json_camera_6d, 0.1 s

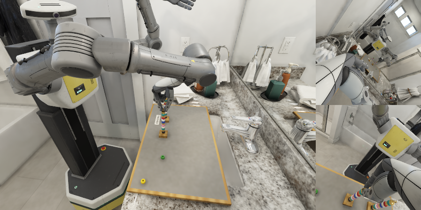R 21 12 607, 3 83 55, -95 -15 27, 0, tips 17 40 134, 18 57 136, 7 47 80, -11 44 71. L 110 -497 675, 27 68 -68, -89 -10 -45, 104, tips 9 10 133, 25 -112 135, 7 -113 135, -11 -113 131. Base. Camera 512, -2 -83 -55
{"right": {"position": [0.021, 0.012, 0.607], "rotation": [-0.311, 0.531, -0.788, -0.950, -0.152, 0.272], "gripper": 0.000, "thumb": [0.017, 0.040, 0.134], "index": [0.018, 0.057, 0.136], "middle": [0.007, 0.047, 0.080], "ring": [-0.011, 0.044, 0.071]}, "left": {"position": [0.110, -0.497, 0.675], "rotation": [0.373, -0.728, -0.576, -0.889, -0.102, -0.447], "gripper": 0.104, "thumb": [0.009, 0.010, 0.133], "index": [0.025, -0.112, 0.135], "middle": [0.007, -0.113, 0.135], "ring": [-0.011, -0.113, 0.131]}, "base": [0.000, 0.000, 0.000]}

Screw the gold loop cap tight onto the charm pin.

{"right": {"position": [0.021, 0.012, 0.608], "rotation": [-0.312, 0.530, -0.789, -0.950, -0.153, 0.273], "gripper": 0.000, "thumb": [0.017, 0.044, 0.134], "index": [0.018, 0.054, 0.135], "middle": [0.007, 0.047, 0.080], "ring": [-0.011, 0.044, 0.071]}, "left": {"position": [0.110, -0.497, 0.676], "rotation": [0.372, -0.728, -0.576, -0.889, -0.101, -0.446], "gripper": 0.104, "thumb": [0.009, 0.010, 0.133], "index": [0.025, -0.112, 0.135], "middle": [0.007, -0.113, 0.135], "ring": [-0.011, -0.113, 0.131]}, "base": [0.000, 0.000, 0.000]}
